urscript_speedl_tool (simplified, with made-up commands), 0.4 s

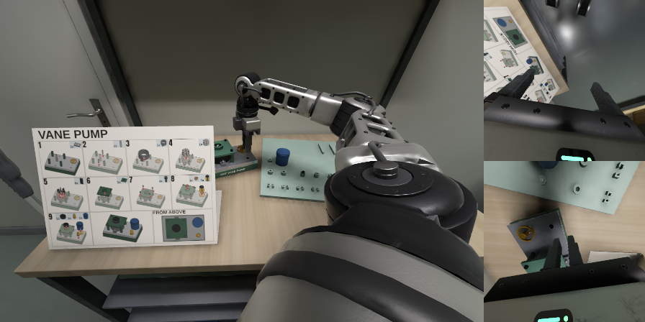R 18 321 526, 0 100 0, 32 0 -95, 15. L -309 150 105, 0 100 0, -62 0 -79, 110. Base. Head -52 36. Camera 438, 0 59 81, 100 0 0

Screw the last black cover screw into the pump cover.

right: speedl(in_tool([0.174, 0.109, 0.050, 0.00, -0.01, -2.04]), a=5)
right: rq_move(198)
left: speedl(in_tool([0.000, 0.000, 0.000, 0.00, 0.00, 0.00]), a=5)
left: rq_move(0)
set_base([0.000, 0.000, 0.000])
set_head([0.00, 0.00])
